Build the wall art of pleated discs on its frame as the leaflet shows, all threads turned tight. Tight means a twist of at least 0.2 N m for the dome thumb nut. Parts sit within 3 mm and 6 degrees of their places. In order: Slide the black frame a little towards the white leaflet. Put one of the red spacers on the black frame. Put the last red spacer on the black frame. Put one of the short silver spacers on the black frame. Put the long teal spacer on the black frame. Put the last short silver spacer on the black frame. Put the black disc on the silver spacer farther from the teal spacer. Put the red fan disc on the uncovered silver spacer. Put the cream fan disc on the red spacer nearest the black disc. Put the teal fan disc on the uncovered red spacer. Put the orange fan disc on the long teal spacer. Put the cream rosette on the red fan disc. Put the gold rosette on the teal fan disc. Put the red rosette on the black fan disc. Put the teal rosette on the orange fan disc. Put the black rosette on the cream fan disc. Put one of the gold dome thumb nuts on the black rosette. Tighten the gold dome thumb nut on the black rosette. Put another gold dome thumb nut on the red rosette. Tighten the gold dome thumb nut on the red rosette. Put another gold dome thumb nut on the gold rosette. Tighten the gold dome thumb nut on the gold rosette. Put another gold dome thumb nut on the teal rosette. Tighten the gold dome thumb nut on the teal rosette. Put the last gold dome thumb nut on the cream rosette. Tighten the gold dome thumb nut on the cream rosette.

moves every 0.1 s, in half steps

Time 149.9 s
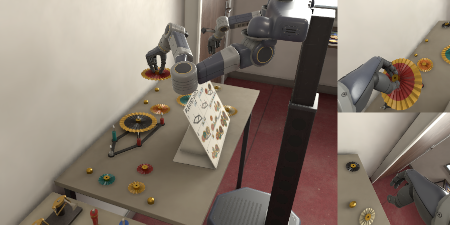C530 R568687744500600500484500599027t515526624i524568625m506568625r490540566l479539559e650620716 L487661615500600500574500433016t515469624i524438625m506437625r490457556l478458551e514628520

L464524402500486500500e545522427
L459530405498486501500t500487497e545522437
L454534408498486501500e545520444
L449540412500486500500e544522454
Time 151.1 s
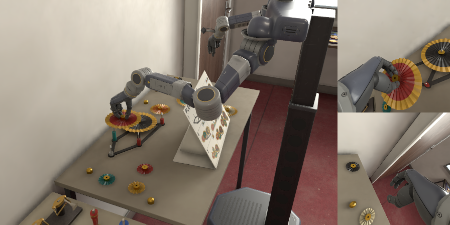C530 R568686744500600500484500599027t515526624i524568625m506568625r490540566l479539559e650620716 L449692564501600500590499457016t515469625i524438625m506437625r490457556l478458551e532642502

L440572460498490501500
L450572471500492500500
L462570479501494502500e484518534
L478558488
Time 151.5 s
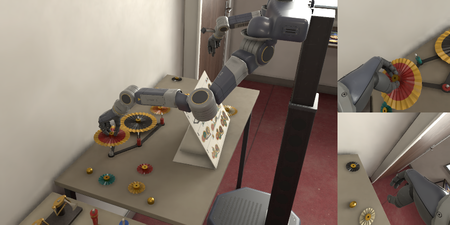C530 R567687744500600500484500599027t515526624i524568625m506568625r490540566l479539559e650620716 L437709557501600500593499462016t515469625i524438625m506437625r490457556l478458551e529646509

L491542494
L499520498
hold
hold
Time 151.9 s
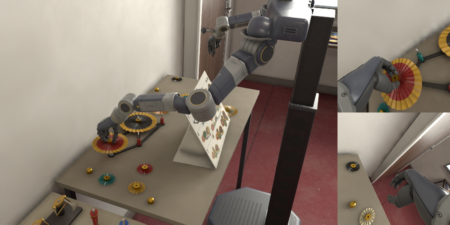C530 R568687744500600500484500599027t515526624i524568625m506568625r490540566l479539559e650620716 L436715556500600500593500463016t515469625i524438625m506437625r490457556l478458551e528649512

hold
hold
L501496502
hold
